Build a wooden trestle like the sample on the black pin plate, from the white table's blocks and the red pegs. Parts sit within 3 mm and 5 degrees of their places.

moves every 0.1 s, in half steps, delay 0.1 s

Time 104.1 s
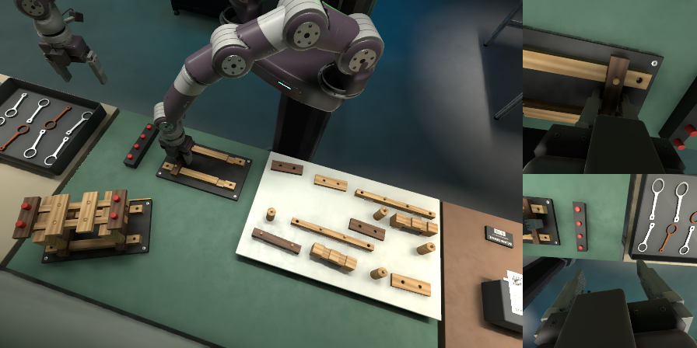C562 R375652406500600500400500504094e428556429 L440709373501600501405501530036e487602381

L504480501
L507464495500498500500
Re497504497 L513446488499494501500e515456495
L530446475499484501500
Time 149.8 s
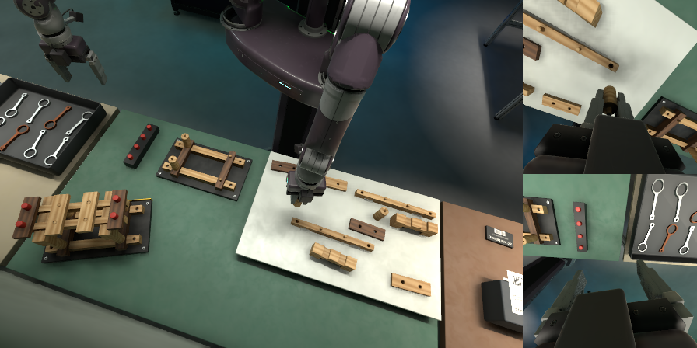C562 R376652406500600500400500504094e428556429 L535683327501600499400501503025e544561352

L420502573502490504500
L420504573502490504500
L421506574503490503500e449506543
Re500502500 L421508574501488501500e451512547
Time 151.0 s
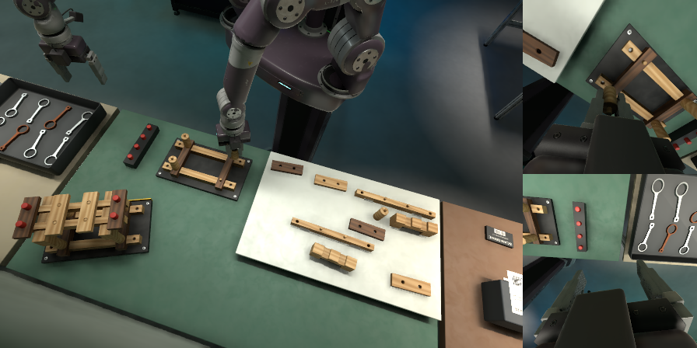C562 R375652406500600500400500504094e428556429 L485690371501600500402501480025e511568378

L485504514
L493500507
hold
hold
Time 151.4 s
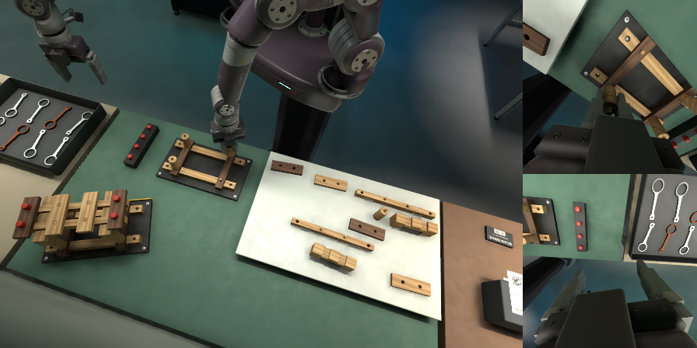C562 R375652406500600500400500504094e428556429 L482691374501600500402501478025e509570380

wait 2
L503500500
L504500498
hold
L506498500
hold
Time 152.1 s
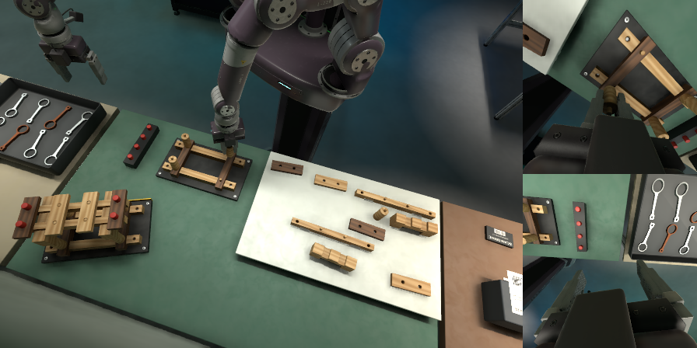C562 R375652406500600500400500504094e428556429 L482691373501600500402501478025e508570380

hold
hold
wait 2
L501506501
L503514503
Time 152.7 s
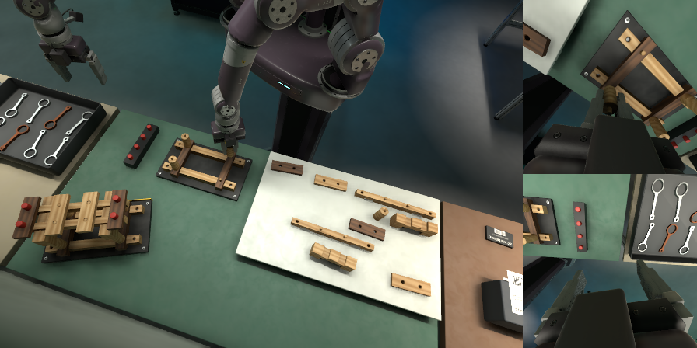C562 R375652406500600500400500504094e428556429 L482691373501600500402501478025e509570380

L504516501497500500500
L503514500
L503514500500500500500
L503512500
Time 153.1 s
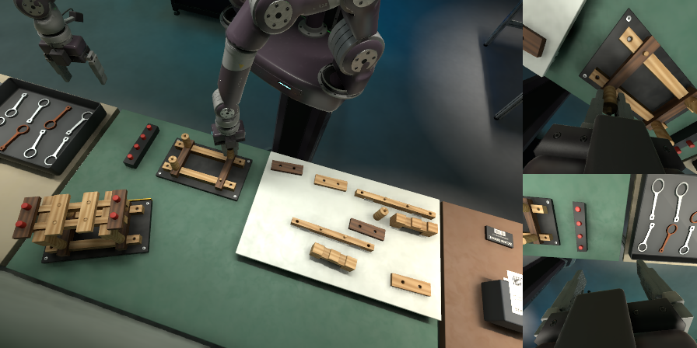C562 R375652406500600500400500504094e428556429 L482695374501600499402501478025e507573380

L503510500
L503508500
hold
hold
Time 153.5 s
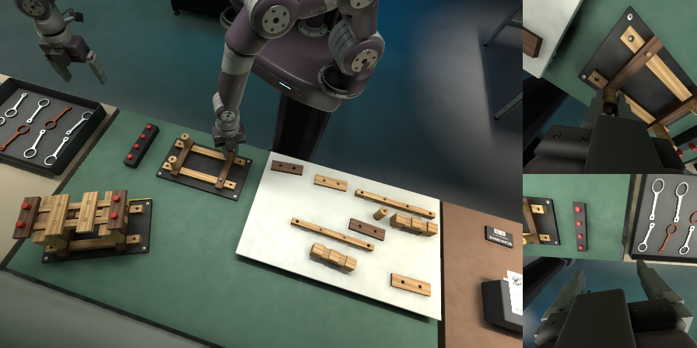C562 R376652406500600500400500504094e428556429 L482697374501600500402501478025e506575380

hold
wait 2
L503502500500500500514
L503502500500500500513
hold
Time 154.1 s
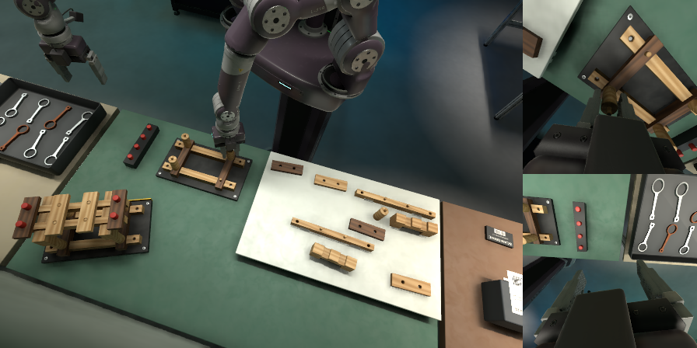C562 R375652406500600500400500504094e428556429 L482697374501600500402501478039e506575380

hold
L504492501
L504480501
L506462500
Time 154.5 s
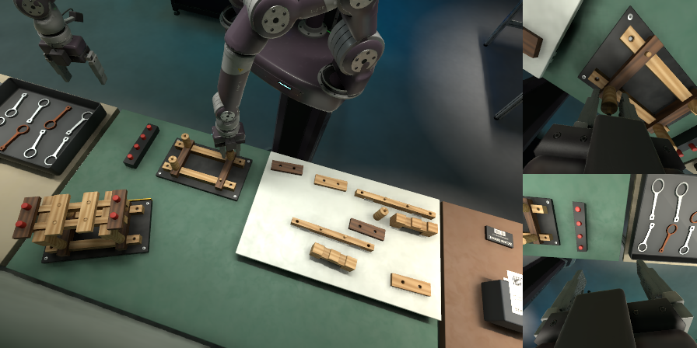C562 R375652406500600500400500504094e428556429 L482696374501600500402501478038e506575380

L508444497
L526444488500496503500
L554458478501492501500
L577476467500490500500
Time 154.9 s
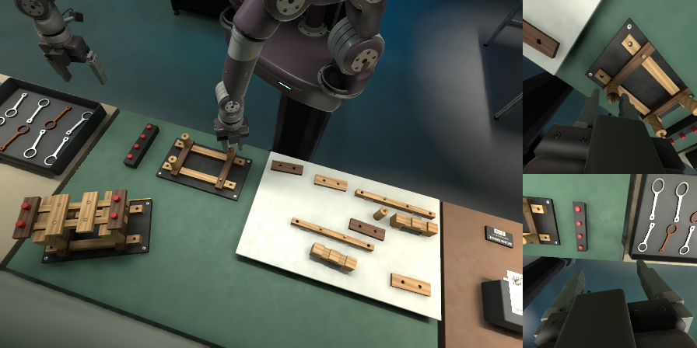C562 R375652406500600500400500504094e428556429 L486686372500600500403499476038e512566380

L591488460500490500500
L598494458500488500500e552482468
L602494457500486497500e556488470
L602494457500488497500
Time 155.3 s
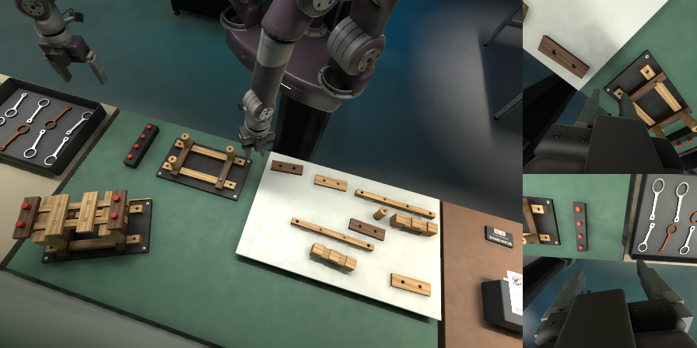C562 R376652406500600500400500504094e428556429 L503684365499600501405499470038e522560374

L602494457499488499500
L602496457497486497500
Re499500501 L605496457497486497500e548488454
L605494457500488497500e557490454
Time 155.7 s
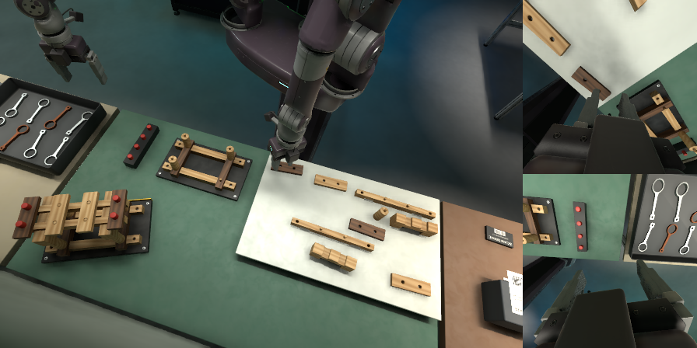C562 R376652406500600500400500504094e428556429 L524682356499600500408499461038e535557368

L603494455500488497500e569494467
L603496455499488499500e573498474
L605496459500490500500e575502481
L605496457499490499500e574504485
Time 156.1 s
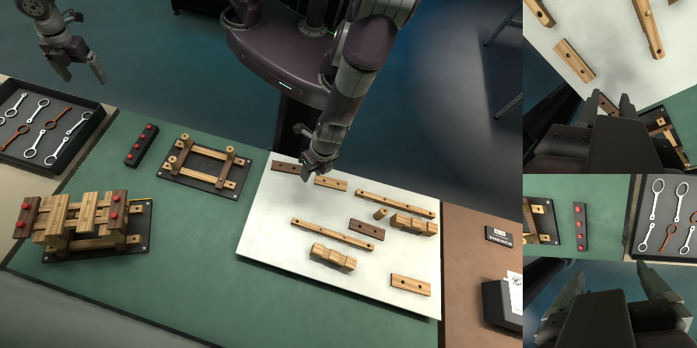C562 R376652406500600500400500504094e428556429 L545682347500600501412500452038e549556359

L608500459498488496500e566504473
Re500500500 L607504461500488497500e564510476
L606504458500488497500
L605506459498488496500
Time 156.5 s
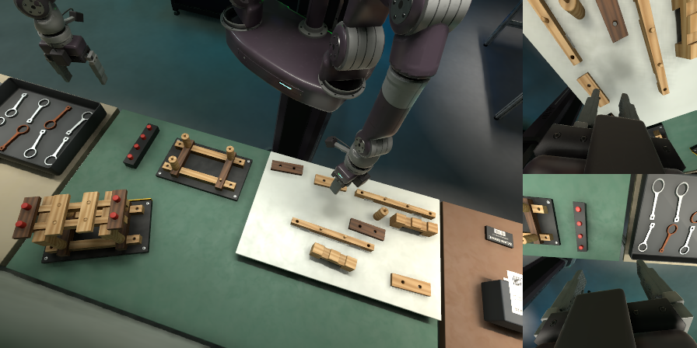C562 R376652406500600500400500504094e428556429 L569681337498600500417499444038e564557356

L604508461498488496500
L598510461500488497500
L591512463501488496500
L579512471501490496500
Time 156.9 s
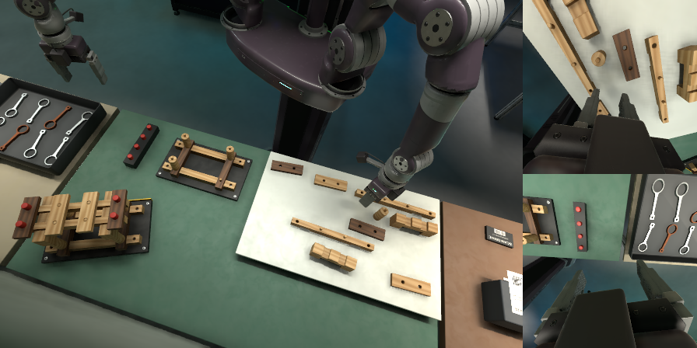C562 R376652406500600500400500504094e428556429 L589684329498600500422499437038e578561352

L562510478501492499500
L546506484501494499500
L531504490
L515502495499498499500
